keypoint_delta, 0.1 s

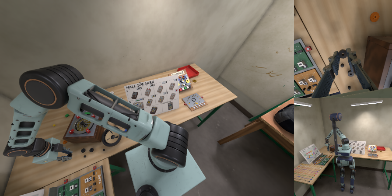R -476 679 91, 0 100 0, -32 0 95, 23. Base. Head -24 52. Camera 1548, 0 79 61, 100 0 0

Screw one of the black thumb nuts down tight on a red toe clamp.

R500472500505500513495500487 B500500500 E500500
